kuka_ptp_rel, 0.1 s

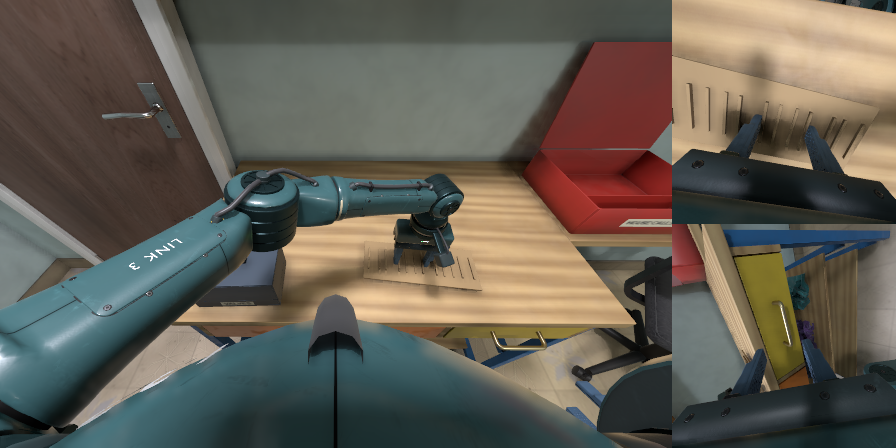R joints -18 96 -89 119 96 75 -113, 147 -437 770, 84 1 -55, -55 2 -84, 51. L joints 77 -23 -101 49 85 -77 68, 422 -183 804, 0 0 -100, 11 99 0, 60. Torso joints 371. Base. Head 0 49. Camera 107 0 1296, 66 0 -75, 0 -100 0

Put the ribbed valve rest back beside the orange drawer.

L: PTP_REL {A1 -0.19, A2 -0.19, A3 -0.06, A4 -0.45, A5 -0.06, A6 0.10, A7 -0.23}
L: GRIP(55.4)
